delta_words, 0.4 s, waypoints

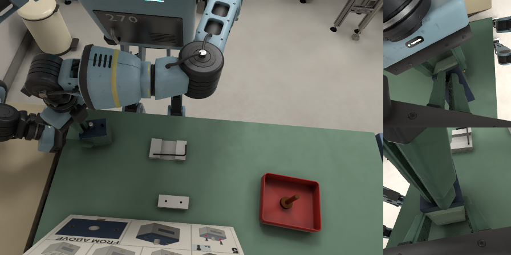R -259 709 336, 81 57 14, 17 0 -99, 48. L -263 656 336, 1 100 -1, 50 1 86, 8. Base. Camera 740, 5 89 46, 100 -5 0

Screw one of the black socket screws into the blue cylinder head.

R left 1 tipright 1 close 10 L up 1 away 1 cw 55 tipright 1 close 1 B500501500
